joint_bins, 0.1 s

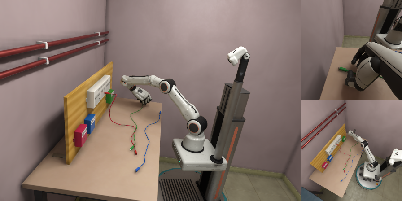R joints 44 47 58 -85 135 125, 368 -550 30, -25 -45 -86, -88 48 0, 14, tips 25 41 155, 25 92 157, 9 62 106, -14 57 94, -30 55 85. Torso joints 310. Base. Camera 655 1225 757, -18 -91 -37, -98 15 12

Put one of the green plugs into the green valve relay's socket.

131 132 124 128 128 128 27 128 128 128 128 128 128 128 128 128 128 128 128 128 128 128 128 128 128 128
